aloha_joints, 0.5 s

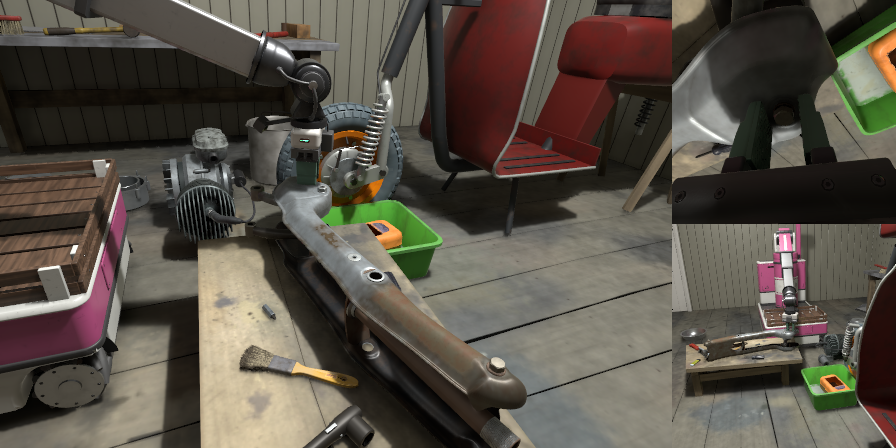R joints 9 68 211 224 0 -68 -163, 834 -135 372, 0 0 -100, 43 90 0, 27. Camera 615 -859 666, 32 82 -47, 94 -34 4
[0.151, 1.188, 0.211, 0.224, 0.004, -1.191, -2.848, 0.29]

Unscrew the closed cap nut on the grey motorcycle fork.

[0.151, 1.185, 0.211, 0.224, 0.005, -1.184, -2.045, 0.29]
